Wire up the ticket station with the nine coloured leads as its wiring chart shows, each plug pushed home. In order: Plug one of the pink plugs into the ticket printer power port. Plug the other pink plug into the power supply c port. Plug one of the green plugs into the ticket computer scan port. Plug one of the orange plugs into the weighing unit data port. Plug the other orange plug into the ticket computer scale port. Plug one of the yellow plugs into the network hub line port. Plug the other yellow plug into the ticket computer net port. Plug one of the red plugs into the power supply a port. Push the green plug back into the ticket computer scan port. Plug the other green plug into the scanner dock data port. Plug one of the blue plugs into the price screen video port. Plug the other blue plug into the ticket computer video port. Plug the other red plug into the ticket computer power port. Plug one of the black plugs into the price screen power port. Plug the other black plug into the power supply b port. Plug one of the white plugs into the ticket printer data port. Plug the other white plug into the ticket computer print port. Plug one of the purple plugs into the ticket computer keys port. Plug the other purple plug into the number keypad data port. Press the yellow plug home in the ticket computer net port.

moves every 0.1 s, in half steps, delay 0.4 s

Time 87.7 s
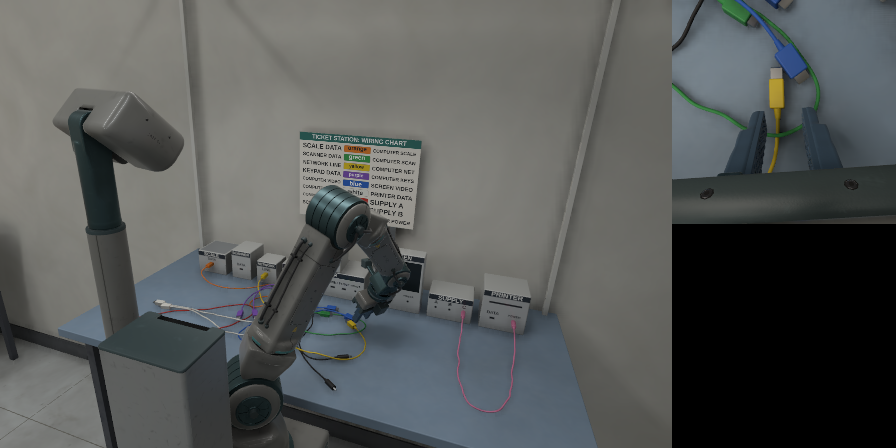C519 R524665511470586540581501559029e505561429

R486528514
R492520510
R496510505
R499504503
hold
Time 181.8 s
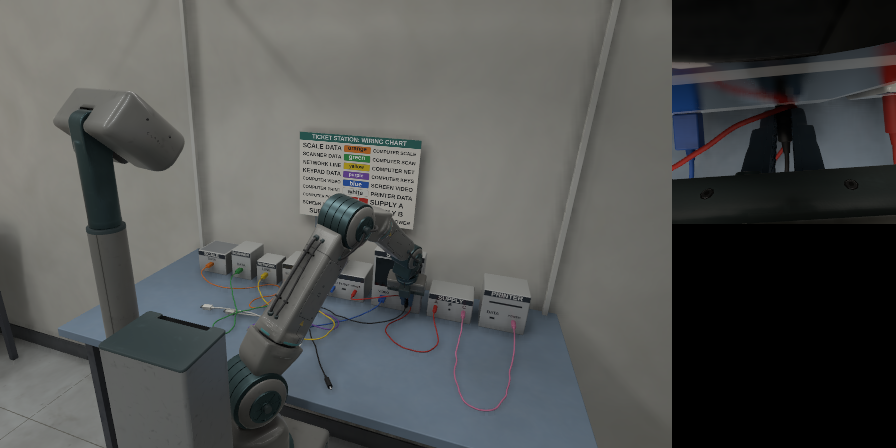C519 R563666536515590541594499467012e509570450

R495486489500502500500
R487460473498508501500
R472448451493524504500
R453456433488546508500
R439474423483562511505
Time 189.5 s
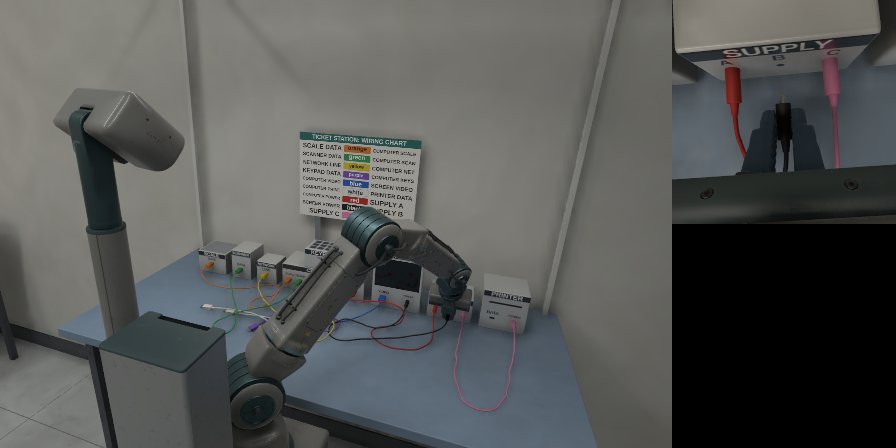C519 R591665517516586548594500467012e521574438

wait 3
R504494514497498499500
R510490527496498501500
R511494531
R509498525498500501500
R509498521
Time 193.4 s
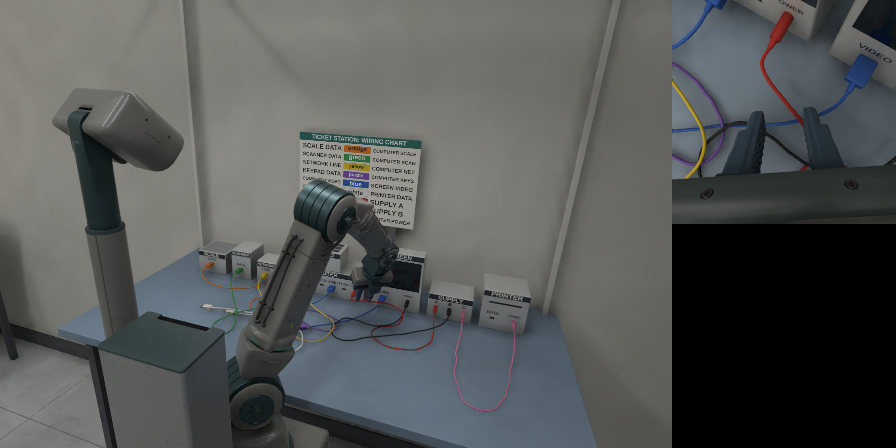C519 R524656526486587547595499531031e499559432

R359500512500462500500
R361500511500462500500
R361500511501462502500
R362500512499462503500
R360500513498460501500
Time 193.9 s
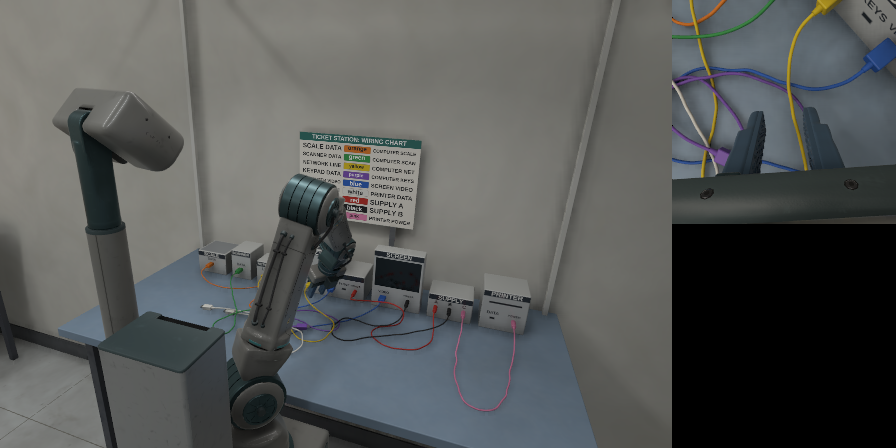C519 R486656529470587539579500562031e491557433

R359500512500460500500
R361500511501462502500
R362500510501464502500
R370504510501464502500
R381508509500466500500
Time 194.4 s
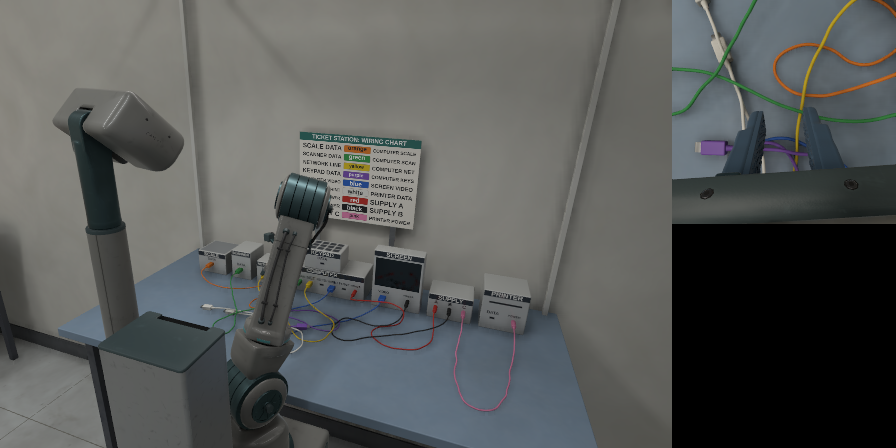C519 R450656532458587526553500585031e487558442

R408522506500474500500
R433534504501482502500
R465538502501490502500
R487532502
R499518498
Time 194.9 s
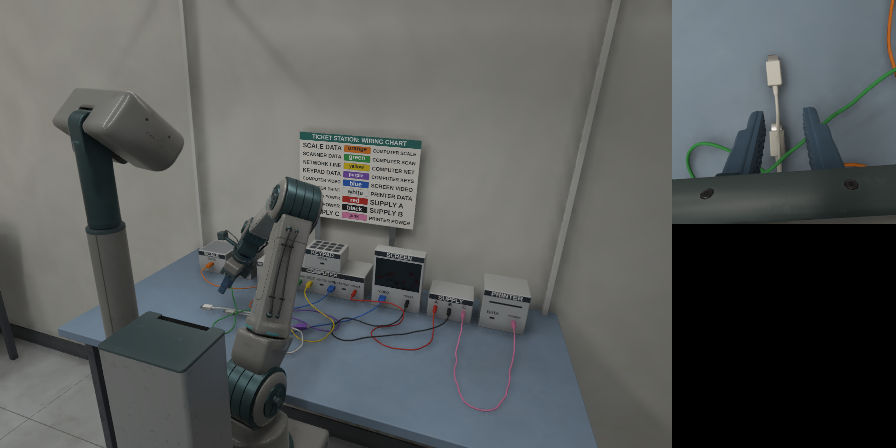C519 R416657534452587511523500597031e483564458

R502506499
hold
hold
R487520502500506500500
R475538502500512500500
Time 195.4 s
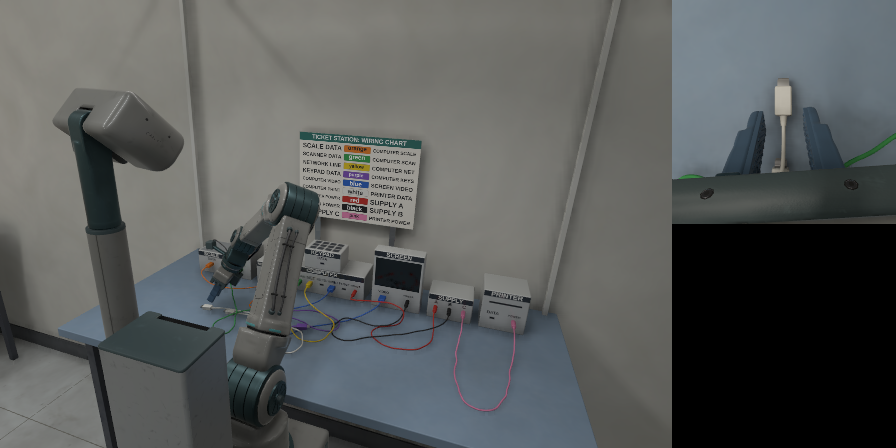C519 R409665534451587509517500599031e481569467

R473544503500512500500
R482534502
R492520503
hold
R500500500
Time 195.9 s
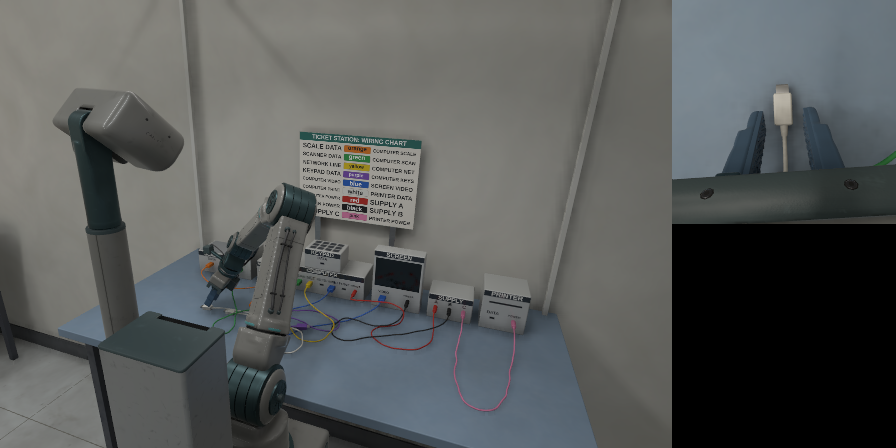C519 R406670535451587511522500598031e479570469

R500500500500500500469
R500500500
hold
hold
hold
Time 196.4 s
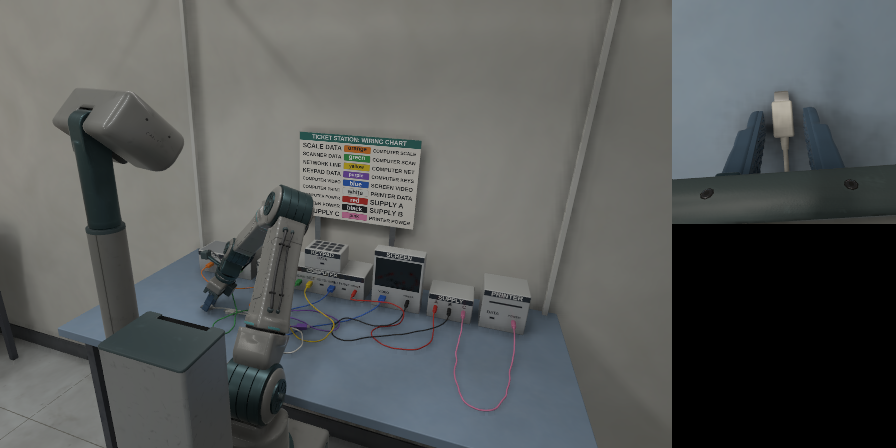C519 R404673535451587512524500597029e477572472

hold
R502466499500502500500
R504430499500506500500
R512394499499516498500
R516378499499528498500
R521368498499536498500
R525364498499540498500
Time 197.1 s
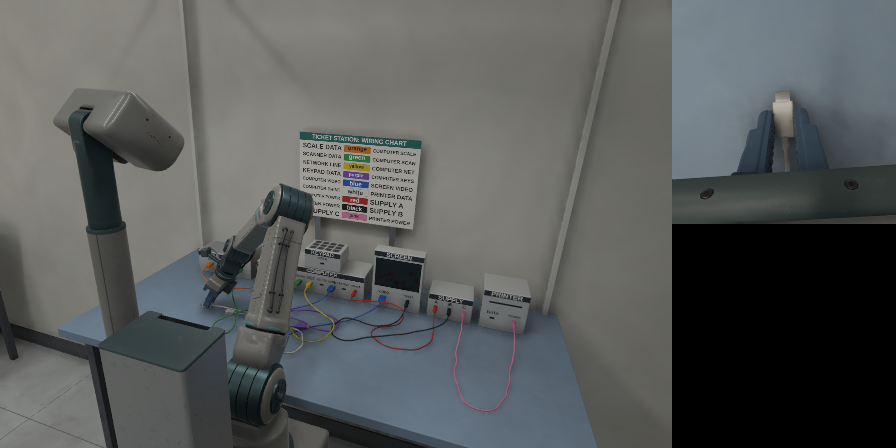C519 R404669535451587512525500597016e477571470

R531366499498542497500
R529366497498544497500
R529366497498546497500
R529366497498546497500
R531366496498546497500
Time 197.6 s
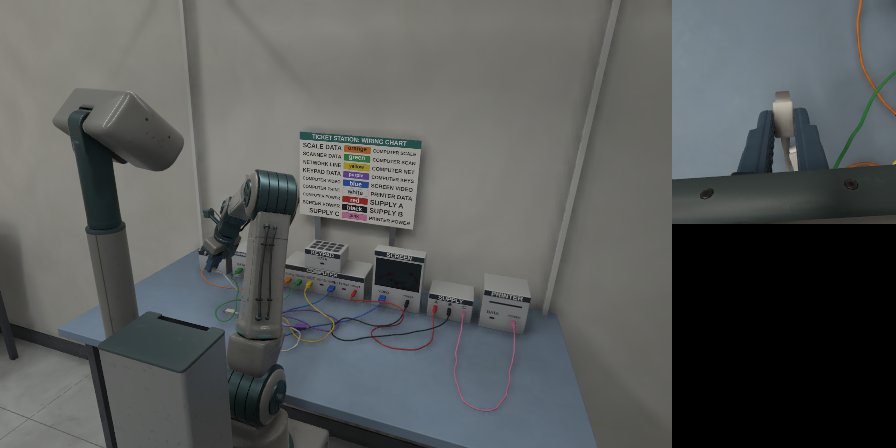C519 R410636534458587525551500586016e471557448

R533368495499546498500
R531368496499546498500
R533368495496546498500
R539370493496548498500
R549374491497548499500
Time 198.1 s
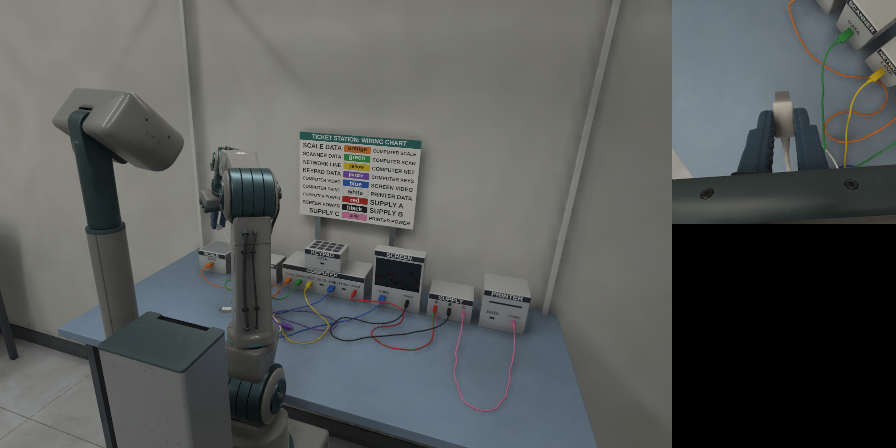C519 R418601533474589537581500558016e464552430

R565382486497548499500
R583392481497546499500
R600410477497544499500
R614426473499542498500
R624444470499540498500
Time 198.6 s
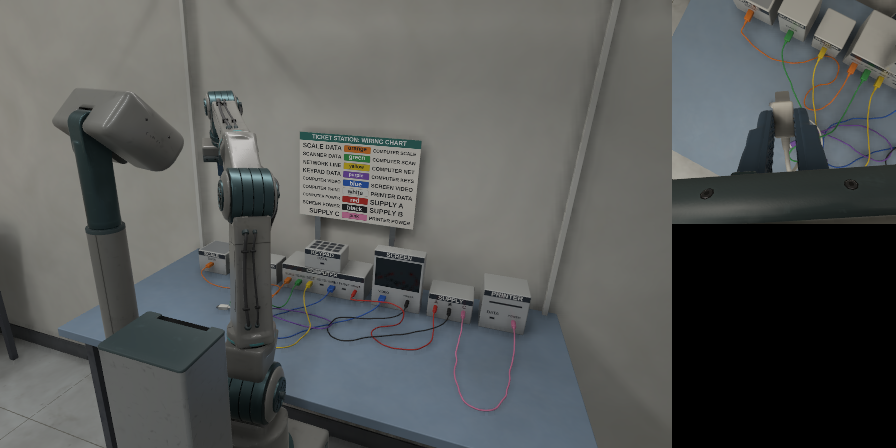C519 R428567530491590543598500519016e463552431

R632458468499536498500
R635472465497532499500
R635480465499528498500
R635484465501528497500
R636482463503528498500
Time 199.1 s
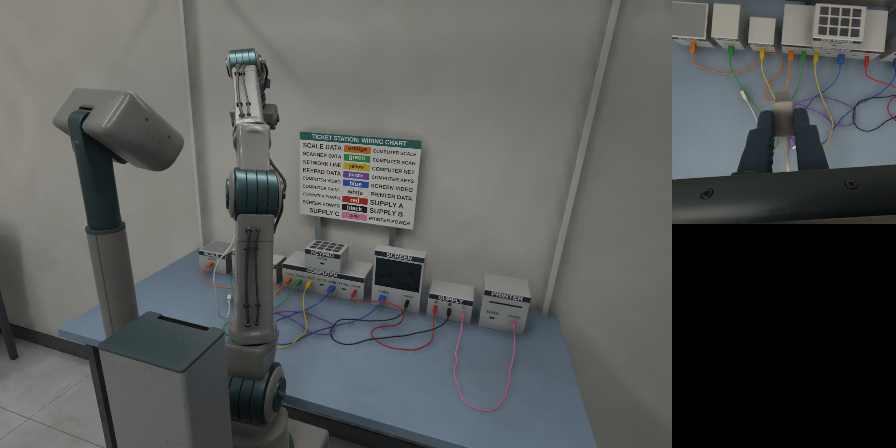C519 R456547523508590542598501481016e465553435

R636482463505528497500
R636482463507526496500
R636482463511526491500
R637482460514526488500
R635480458517526486500
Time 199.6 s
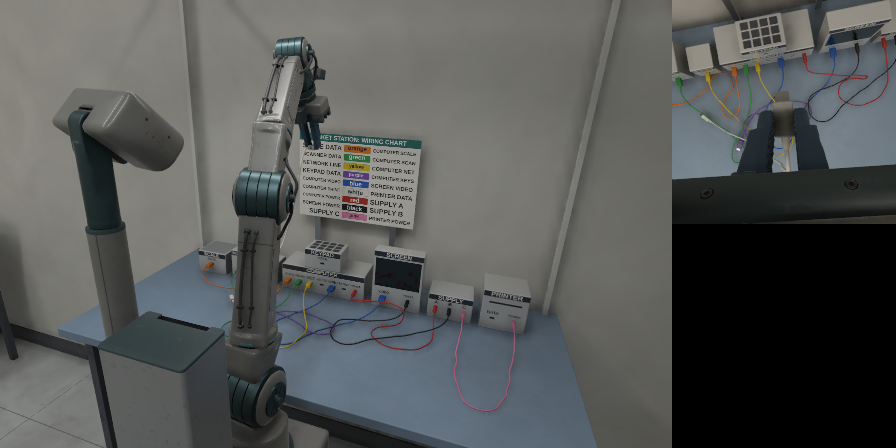C519 R491541514519590540590501456016e470552432

R635478458521524484500
R637476457523524477500
R636476456526524473500
R636476456526524471500
R636474456526522471500
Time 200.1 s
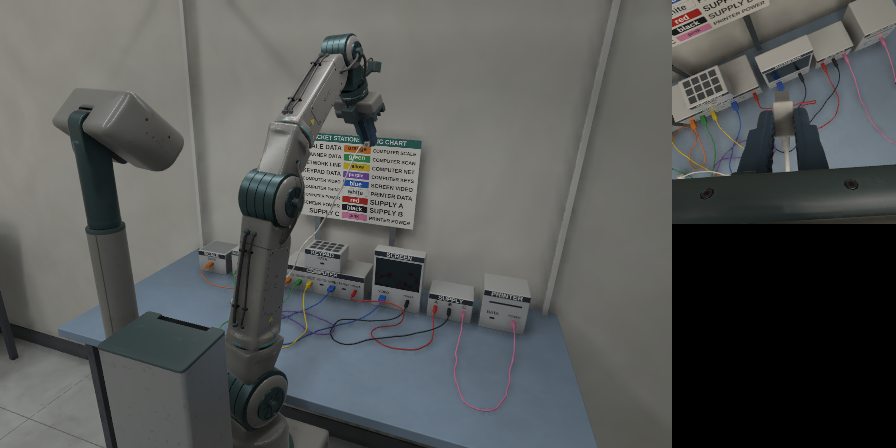C519 R527536504536583544577500436016e475552428

R637474453524522467500
R636474451525524465500
R634472452525524465500
R630478454521520467500
R617508463514514474500
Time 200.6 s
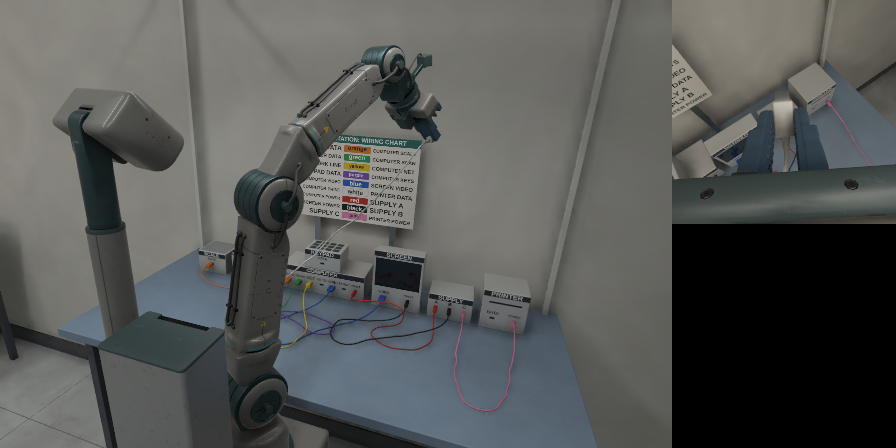C519 R562530493562561550563500422016e474551421

R594546476509506484500
R559590495500494500500
R530624509492484513500
R515640519487478520500
R512642518484478523500
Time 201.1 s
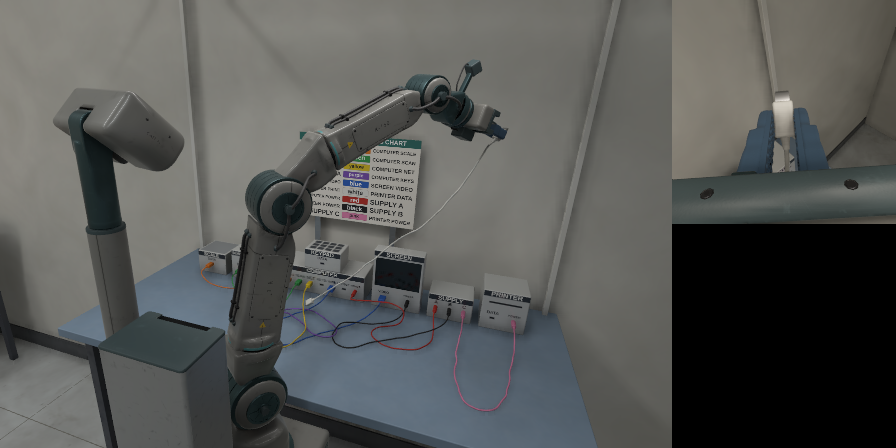C519 R595527481582533546548500413016e478552420

R513644516484478523500
R513642516483478521500e540508502
R512640514483478521500
R513640513482478519500
R511640517482476519500
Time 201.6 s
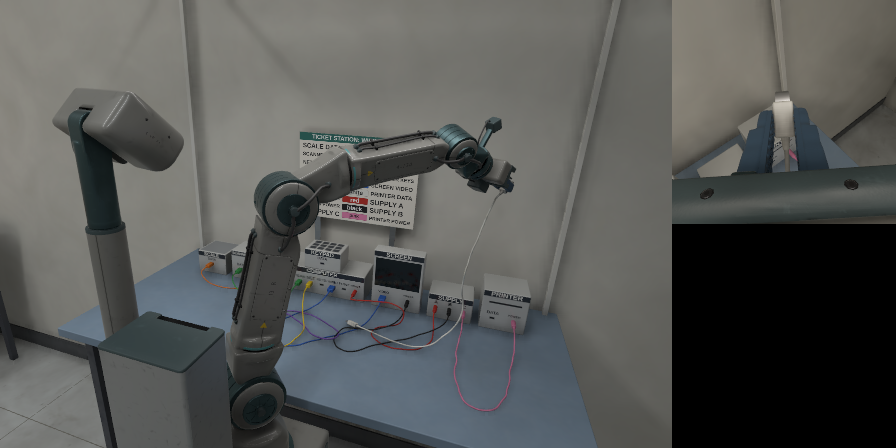C519 R603560484570548553561499421016e482552420

R512640514481478518500
R515640512482478517500
R514640514481478515500
R518636519480478513500
R521634524482478512500
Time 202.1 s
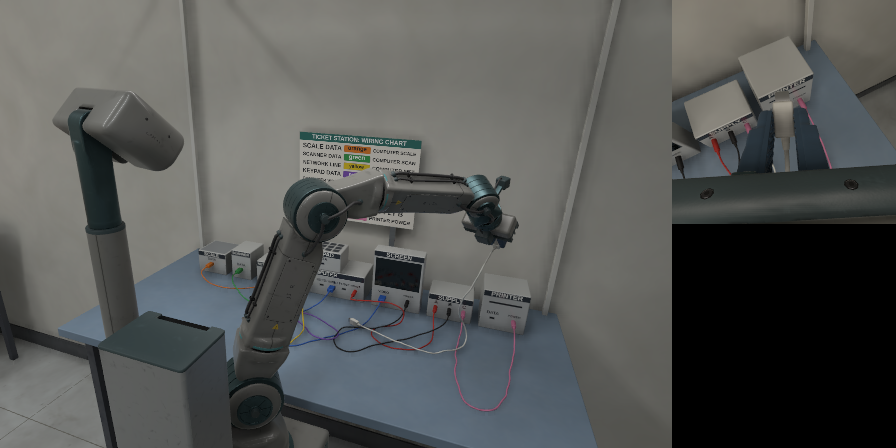C519 R606597488548567556576500435016e494556423

R525630531485476510500
R532626537487476506500
R533614543491478504500
R533604546492482503500
R526584543496488501500
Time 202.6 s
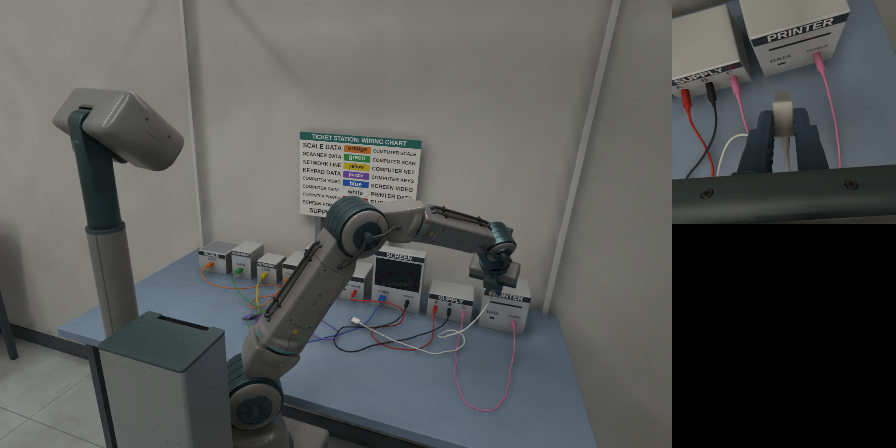C519 R611633493528581551588500452016e513565428

R520568537497492499500
R514546529
R509530521
R503514512
hold
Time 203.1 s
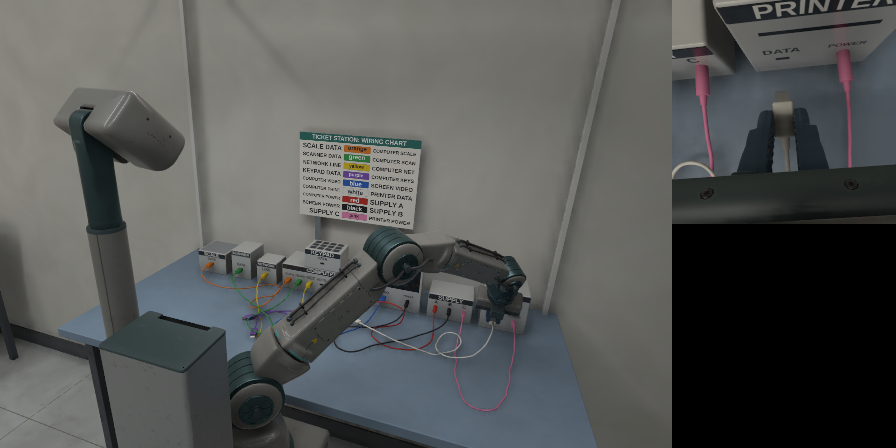C519 R619660504517585549594500467016e532583437

hold
hold
R506496513
R512496528
R512498533
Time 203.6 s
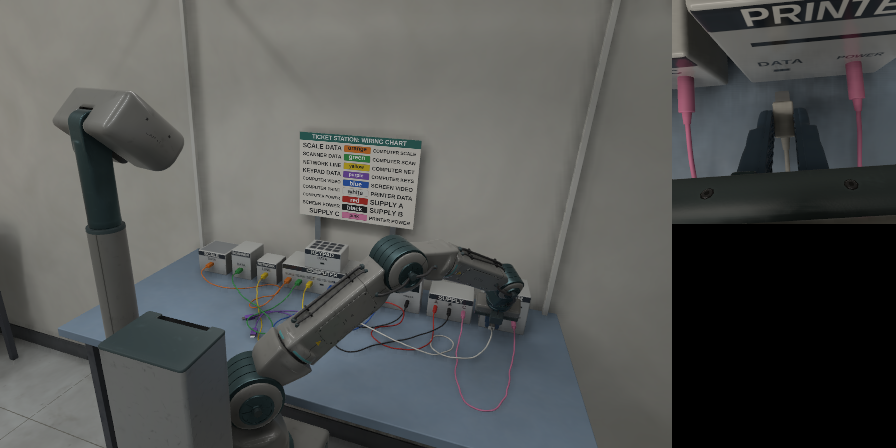C519 R621666508517586549595500468016e536589441

R509498525
R507498522
R508500523
R507500522
R506500520
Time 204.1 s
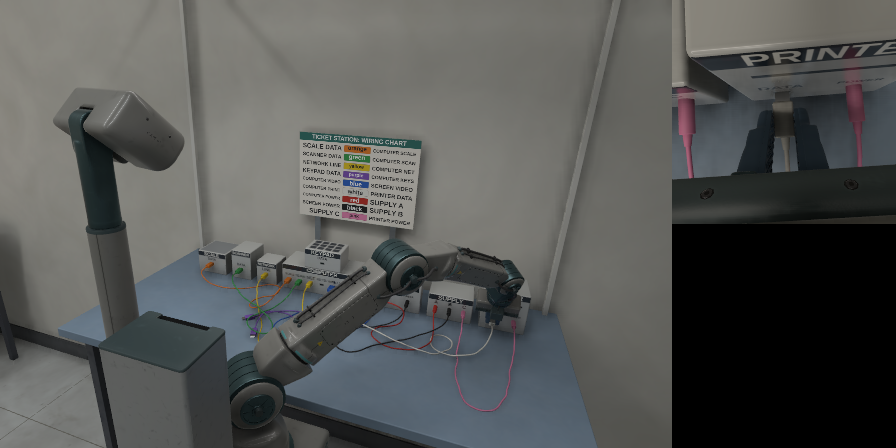C519 R623665512517586549595500467016e537592444

hold
hold
R501500504
R498498497
R498498497
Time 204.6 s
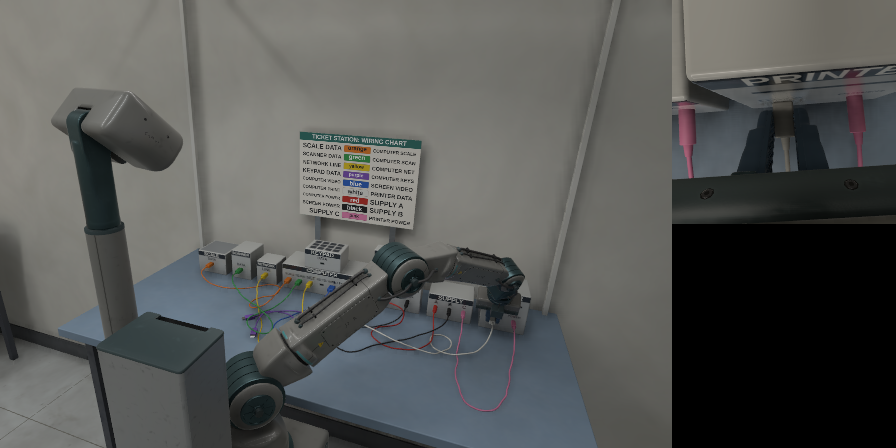C519 R623665514516586548595501467016e538595446

R498498497
R498498497
hold
R496498498500500500510
R498498497
hold
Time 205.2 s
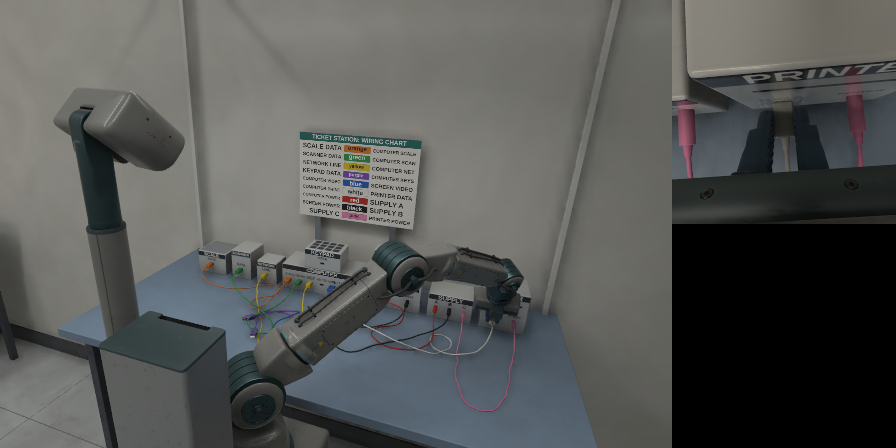C519 R623665514517586549594500467016e538593445

hold
R498496497
R487474487500496500500
R467452476500492500500
R426450479500476500500
R386464494498460501505
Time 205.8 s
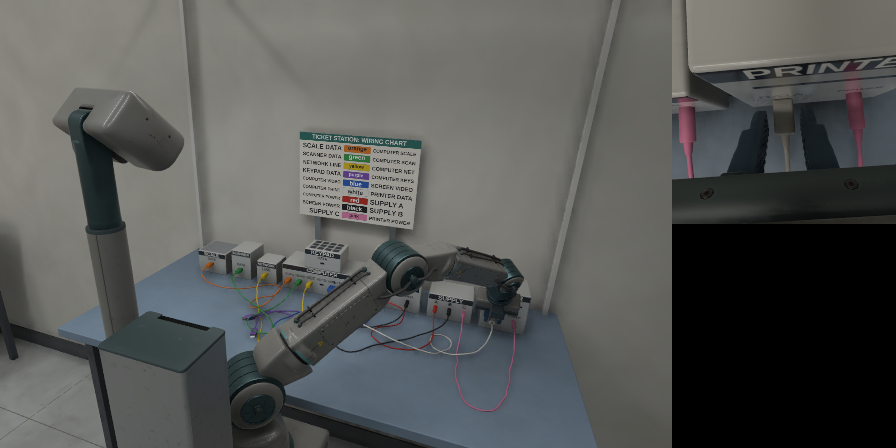C519 R623665513517586549594500467026e537593445

R363482507498450501500
R356494514499446503500
R355502517499444503500
R355502517498444501500
R354500515498444501500
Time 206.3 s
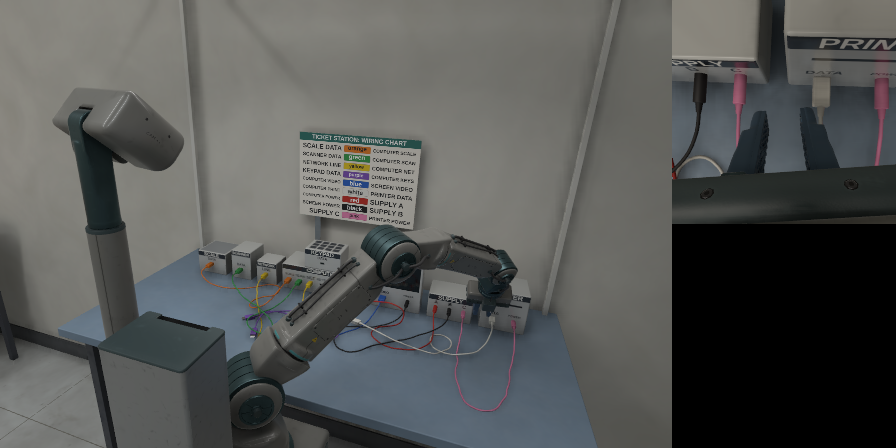C519 R609656510510586551598499483026e530581438

R354500515498444501500
R356502514499444503500
R356502514499446503500
R366504512498448501500
R378508511500452500500
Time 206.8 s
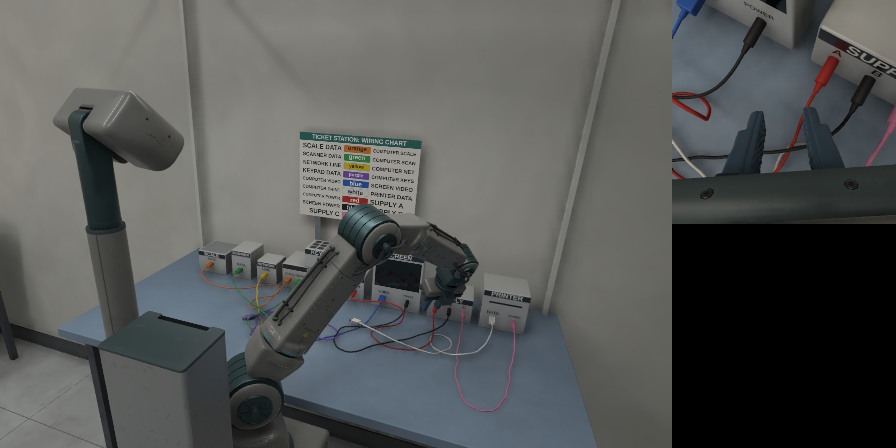C519 R571655513485586548595499531031e519570433

R403522509500462500500
R431532505498474501500
R462538501498486501500
R486532500
R497518499
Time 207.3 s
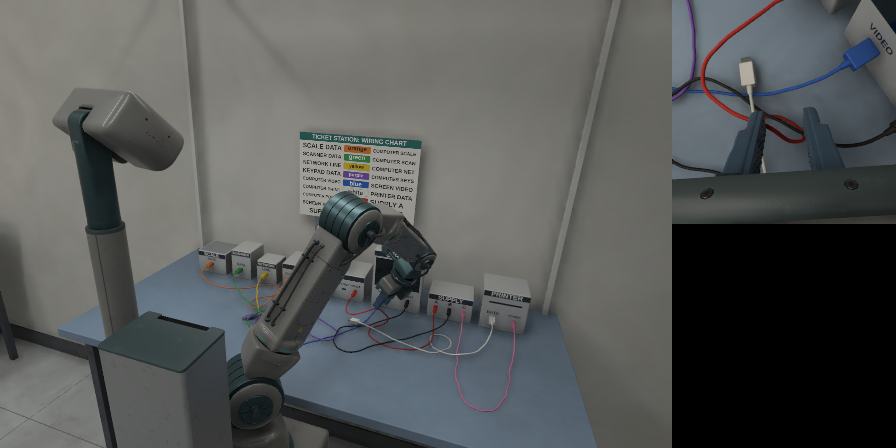C519 R536657517465587536571500571031e510565434

R501506502
hold
hold
R482500512497500495500
R464500522494500492500
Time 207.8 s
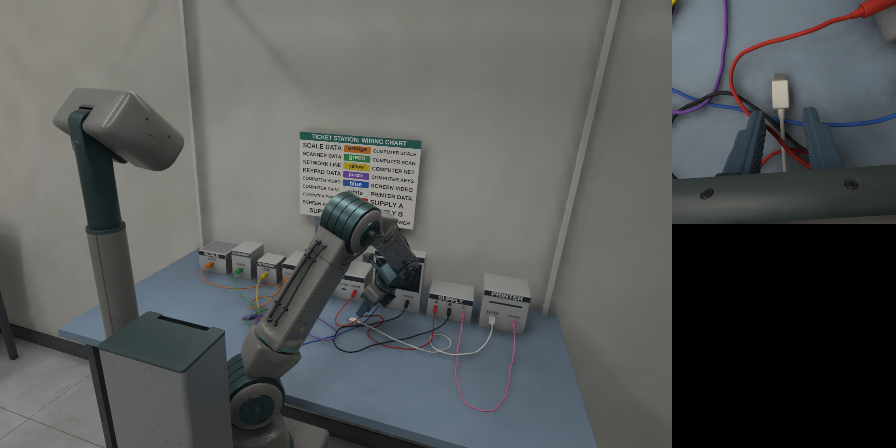C519 R526664517461587531561500579031e511566436

R459498525493498490500
R469498518493500493500
R483500511497500495500
hold
R500500500500500500500
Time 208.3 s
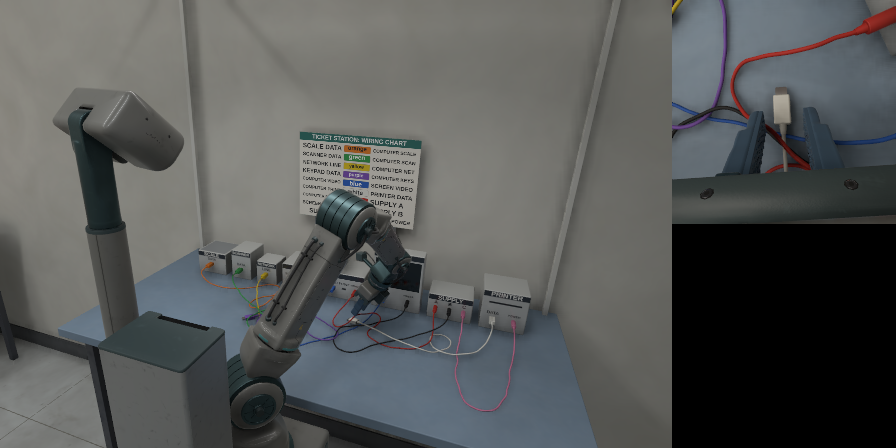C519 R522664520464589528561500579031e509565438

hold
R500496500
R505480497
R510462493
R511452491
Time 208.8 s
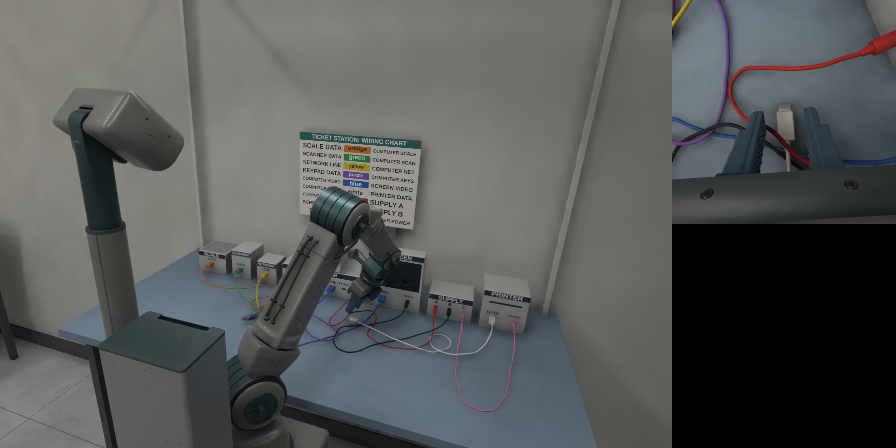C519 R519664522467591526561500579031e506564440

R511452491
R510462493
R507474496
R503486498
hold
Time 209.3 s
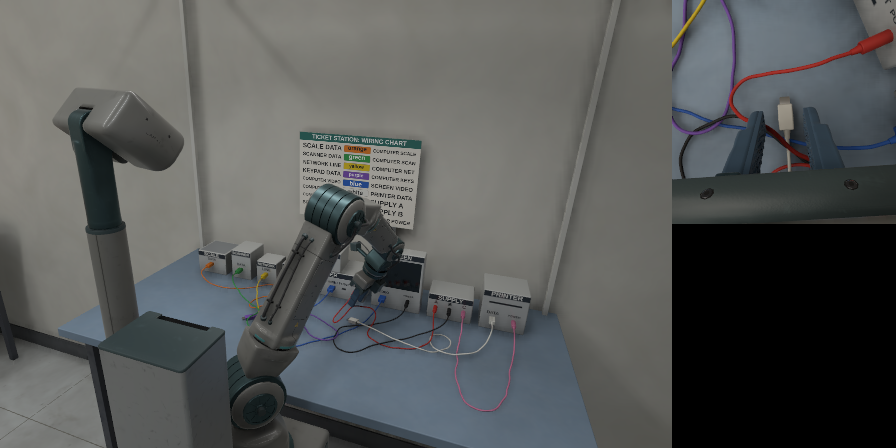C519 R520656521467591526561500579031e503562438

hold
hold
hold
hold
hold
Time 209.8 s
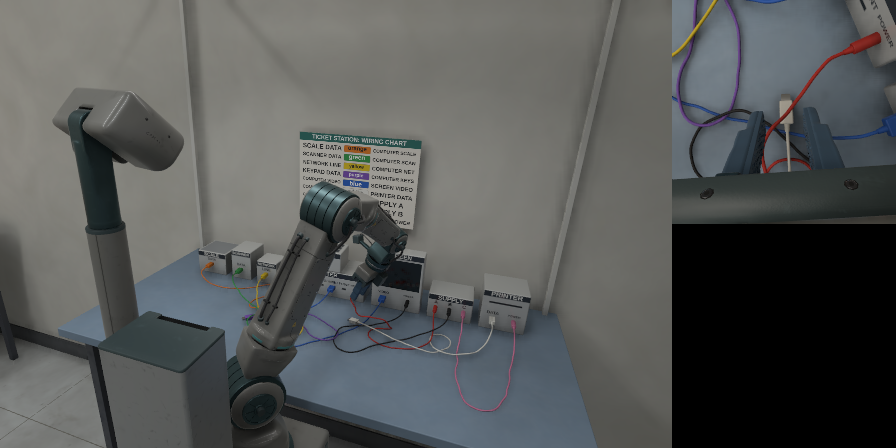C519 R522652520467591526561500579031e501561436

hold
hold
R481506503499500498500
R463514505498500497500
R452520508497500495500
R458524509
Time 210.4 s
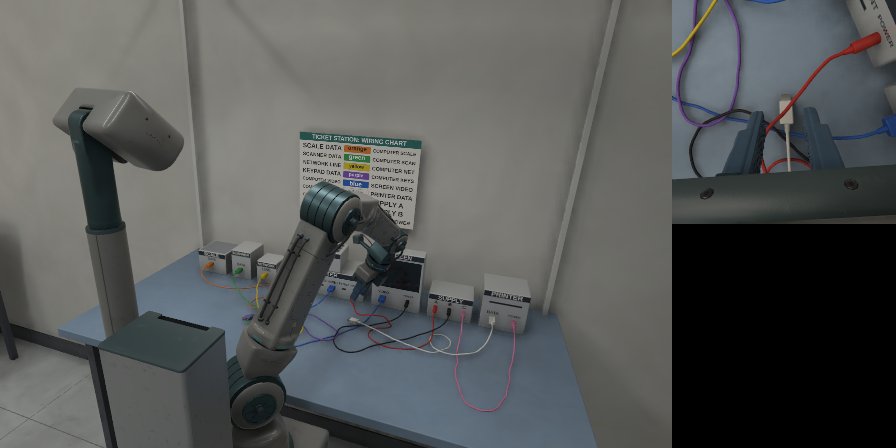C519 R522652520467591526561500579031e501561436

R471534507497500499500
R486544504
R498552501
R507550500
R522538497
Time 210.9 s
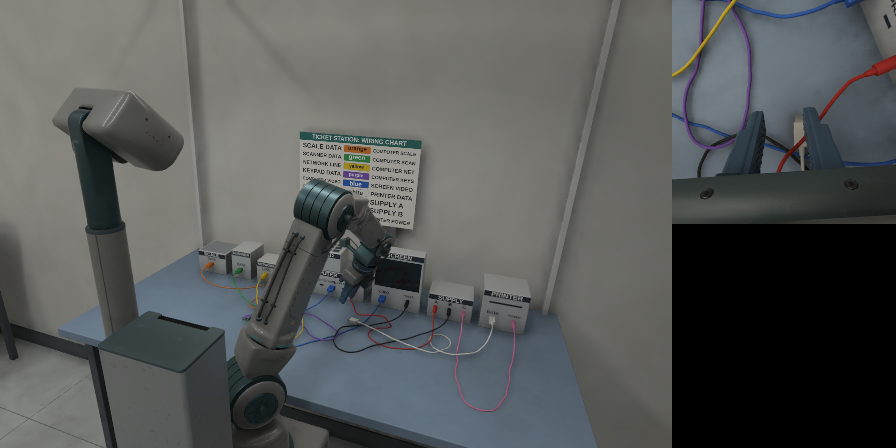C519 R512656521469592524561500579031e498560437

R537526495
R542514494
R534508497
R518504498
R506502498
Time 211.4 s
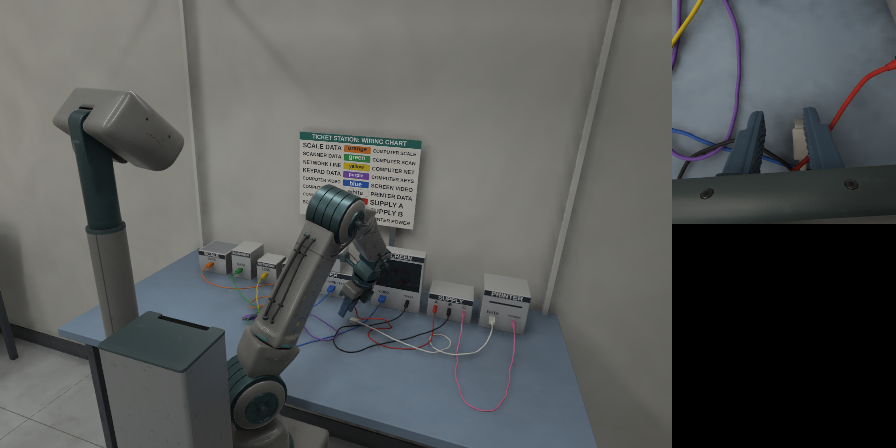C519 R515668522469592524561501579031e504563441

hold
hold
R502510499
R502520499
R502522499
R502516499
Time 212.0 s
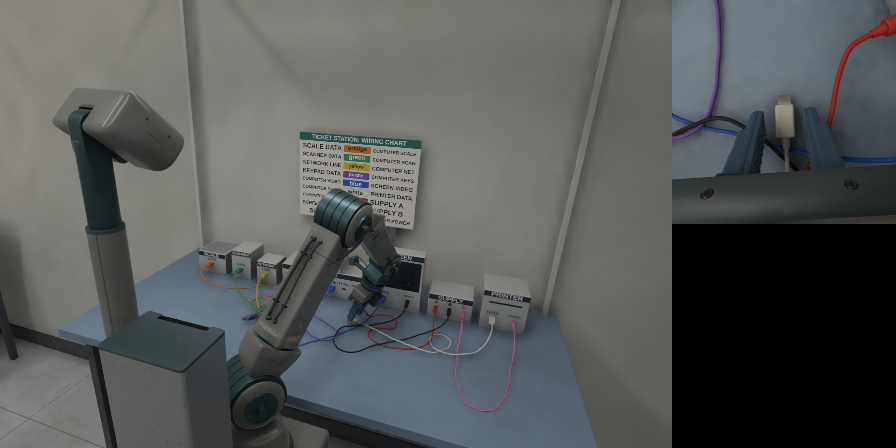C519 R520670521469592524561501579031e508566442

R499510498
hold
R500502500
R500500500499500498469
hold
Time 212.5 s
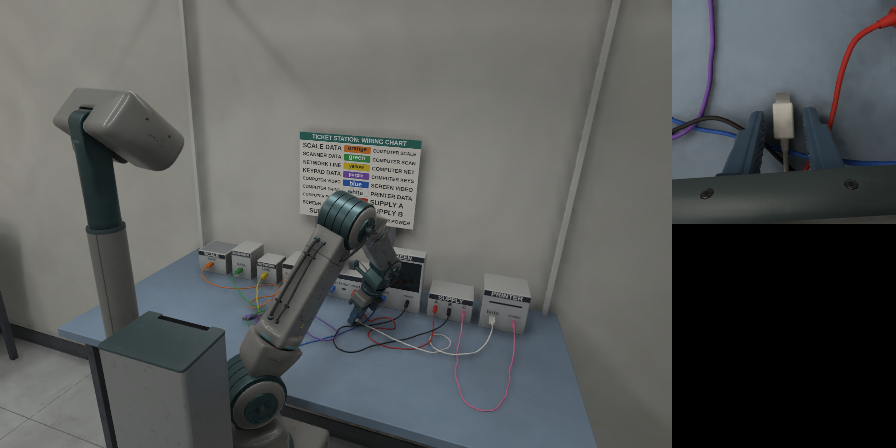C519 R521673521469592524561501579031e509567443

hold
hold
hold
hold
R501468502503502501500
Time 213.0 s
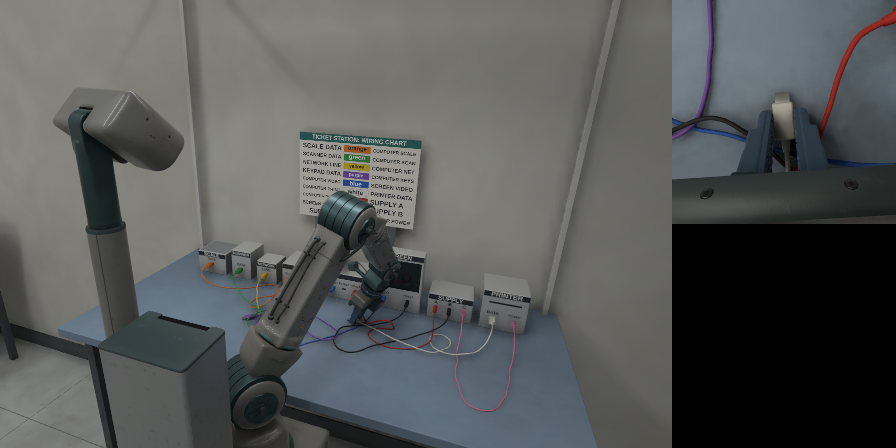C519 R521674521469592523561500579016e509567443

R497440507503508501500
R489430517501528502500
R479446530502550503500
R477468537505560504500
R474486537507562503500
R477496537507564503500
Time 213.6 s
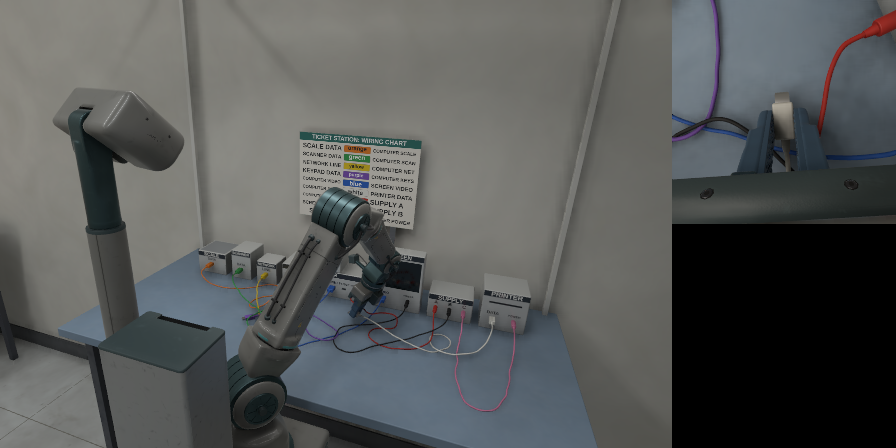C519 R520666521470592526565500576016e506565441

R478498536507564503500
R480496535507562500500
R480498535507562500500
R480500535506560498500
R484504534506556498500
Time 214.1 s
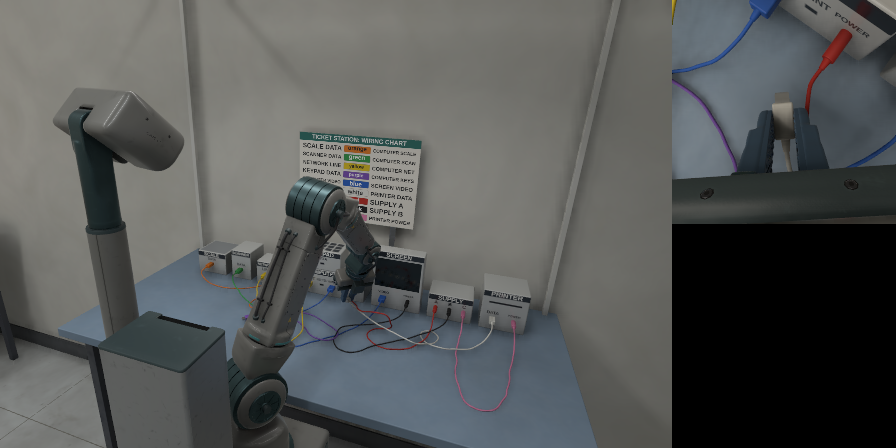C519 R514660531486590542595500531016e494559439

R489514538504546499500
R497526538504536499500
R502530532502520499500
R504524524502508499500
R505514511
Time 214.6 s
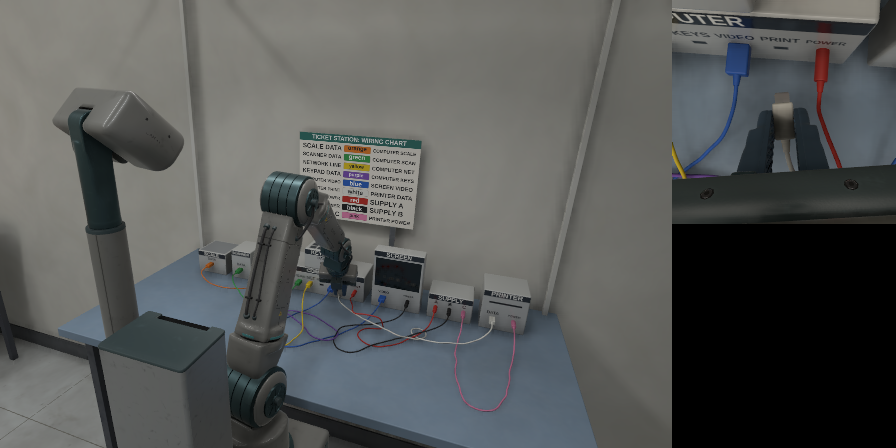C519 R509661540510587549598500479016e481557444

hold
hold
R500500500
R499500498
R493488478
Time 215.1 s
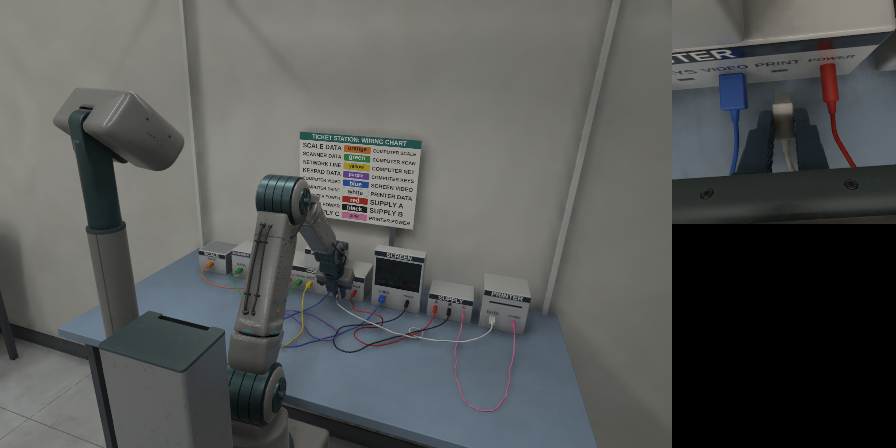C519 R510666546517586548594500467016e476560454

R485472455502498499500
R476458439504494499500
R474450436506492498500
R474446436508490497500
R474444436509488496500
R474444436511486498500
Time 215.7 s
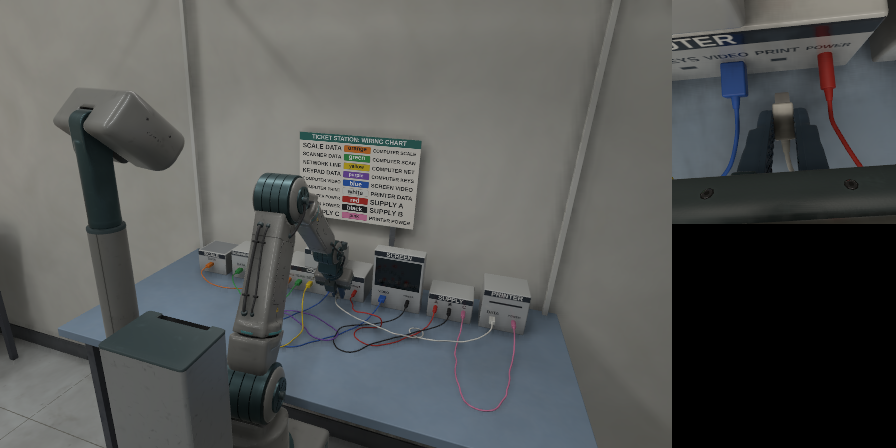C519 R508664542517586549595500467016e475558449

R474448438513484498500
R479472461513482498500
R488498486513484498500
R497514502512484499500
R497516502512484499500
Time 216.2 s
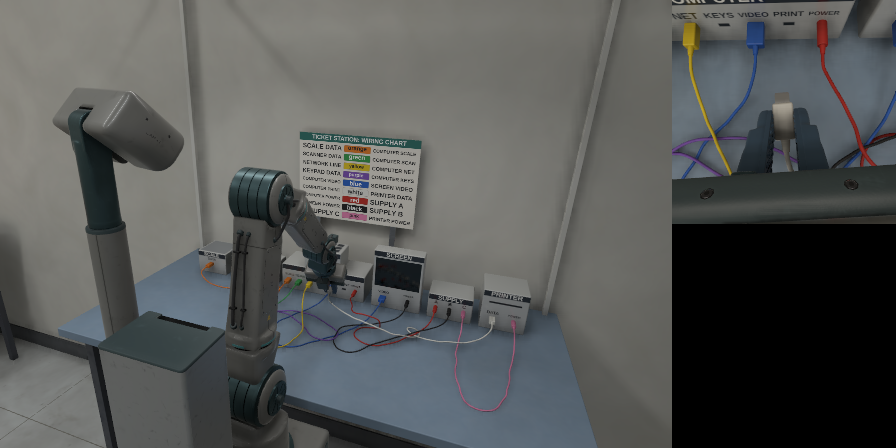C519 R501650525514581557597500477016e469551424

R499522510512486499500
R507536524511488498500
R509546535511490498500
R511556538511490498500e521516589
R512566540512488499500
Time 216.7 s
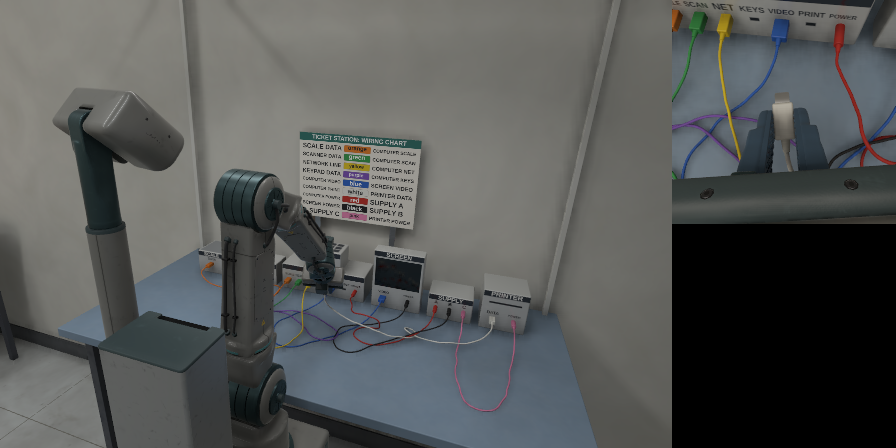C519 R498648520505574568600501491016e467550417

R510568537509490499500
R509566525507494500500
R503552512504496499500
R501540504
R500522500
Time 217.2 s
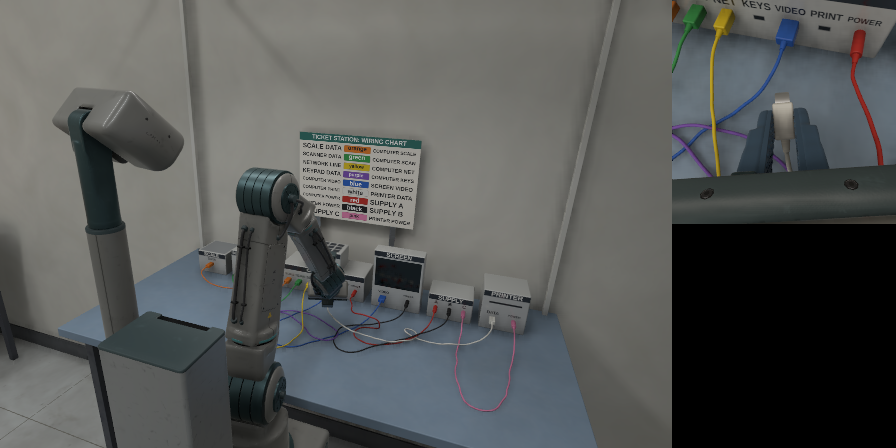C519 R500661528498567574600500502016e473554437

R501508497500500500515
R501504497
hold
hold
hold
